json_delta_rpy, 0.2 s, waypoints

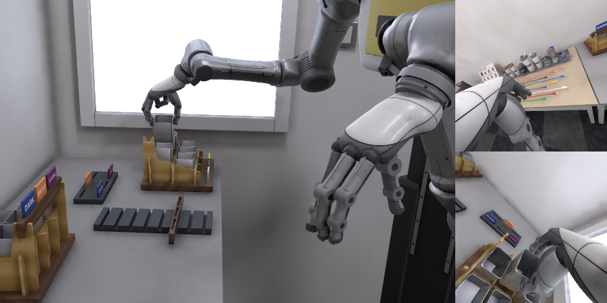R 267 -738 193, -11 -18 -98, 85 -53 0, 52, tips 13 16 134, 25 84 136, 7 84 136, -11 46 60. L 445 199 322, 0 0 -100, -100 0 0, 104, tips 9 10 133, 25 -112 135, 6 -113 135, -11 -113 131. Base. Camera 852 540 560, -51 -80 -31, -85 53 4

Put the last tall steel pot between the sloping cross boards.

{"right": {"position": {"x": -9.7, "y": -15.4, "z": -20.7}, "rotation": {"roll": 8.0, "pitch": -4.8, "yaw": -0.3}, "grip": 0.36, "thumb": {"thumb_x": 2.0, "thumb_y": 23.0, "thumb_z": -4.1}, "index": {"index_x": -0.5, "index_y": -11.3, "index_z": -2.1}, "middle": {"middle_x": -1.2, "middle_y": -11.3, "middle_z": -3.4}, "ring": {"ring_x": 0.1, "ring_y": -1.6, "ring_z": 1.6}}, "left": {"position": {"x": -0.5, "y": -0.2, "z": 0.2}, "rotation": {"roll": 0.0, "pitch": -0.1, "yaw": 0.0}}, "base": {"forward": 0.3, "left": 0.0, "turn_left": 0.0}}
